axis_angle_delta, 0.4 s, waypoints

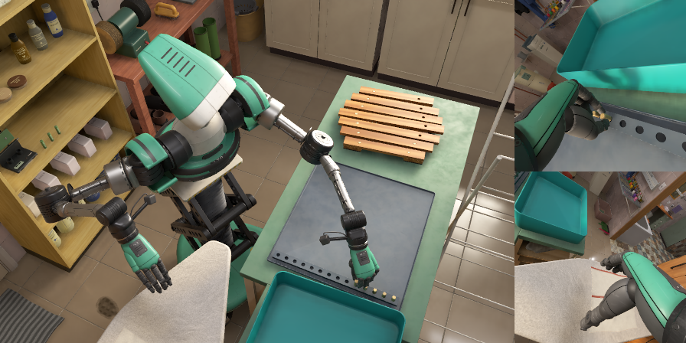R 346 -398 271, 0 0 -100, 100 0 0, 96, tips 15 -12 123, 21 106 124, 4 106 125, -12 107 122, -28 104 102. L 695 85 42, 0 -1 -100, -92 40 0, 2, tips 15 -34 124, 16 -58 125, 6 -44 71, -10 -40 63, -22 -39 57. Base. Camera 1050 -548 1449, -50 39 -77, 66 75 -6

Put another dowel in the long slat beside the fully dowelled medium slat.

right position: 0.0 0.0 0.0; thumb: 0.0 0.0 0.0; index: 0.0 0.0 0.0; middle: 0.0 0.0 0.0; ring: 0.0 0.0 0.0; little: 0.0 0.0 0.0
left position: 0.0 0.0 4.2; rotation: 0.68 0.16 0.71 0.7; gripper: 0.0; thumb: 0.0 -0.3 -0.1; index: 0.0 0.2 -0.1; middle: 0.0 0.0 0.0; ring: 0.0 0.0 0.0; little: 0.0 0.0 0.0
base: 0.0 0.0 0.0
